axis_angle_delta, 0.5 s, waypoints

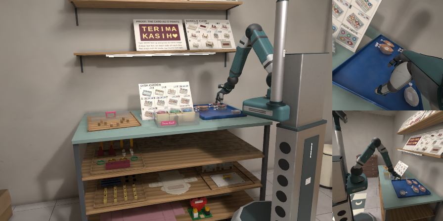R 580 -38 103, 10 18 -98, 93 -38 2, 50, tips 15 2 125, 15 91 126, 7 43 74. Base. Camera -766 1222 466, 84 -49 -22, -51 -86 -3

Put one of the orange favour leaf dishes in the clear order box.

position: -5.1 -17.4 -0.8; rotation: 0.26 -0.15 -0.95 33.7; gripper: 5.0; thumb: 0.0 0.0 0.0; index: 0.0 0.0 0.0; middle: 0.0 0.0 0.0
base: 0.0 0.0 0.0
